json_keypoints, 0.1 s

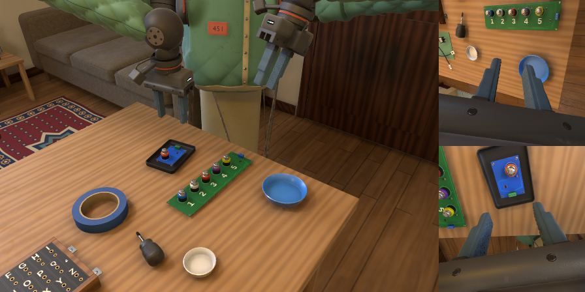R 568 -143 118, -1 1 -100, -44 -90 0, 55. L 639 73 242, 28 -37 -89, -55 70 -46, 30. Camera 1310 -2 556, -81 -3 -58, -3 100 -1
{"right": {"points": [569.5, -144.1, 238.3, 584.2, -109.6, 118.4, 551.6, -176.9, 118.3]}, "left": {"points": [605.6, 116.6, 348.6, 625.7, 89.8, 230.8, 652.8, 55.2, 253.7]}}

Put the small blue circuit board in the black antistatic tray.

{"done": true}
